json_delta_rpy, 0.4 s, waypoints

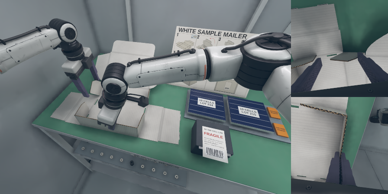R 411 130 917, 6 23 -97, -97 24 0, 2. L 602 254 952, 8 -1 -100, 97 -22 9, 96. Base. Head 0 48. Camera 147 -1 1376, 67 0 -74, 0 -100 0

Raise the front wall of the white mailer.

{"right": {"position": {"x": -1.1, "y": 0.1, "z": -11.0}, "rotation": {"roll": -0.7, "pitch": 0.2, "yaw": -1.9}, "grip": 0.00}, "left": {"position": {"x": -53.6, "y": 13.9, "z": 0.1}, "rotation": {"roll": 0.4, "pitch": 2.1, "yaw": 0.0}, "grip": 0.74}}
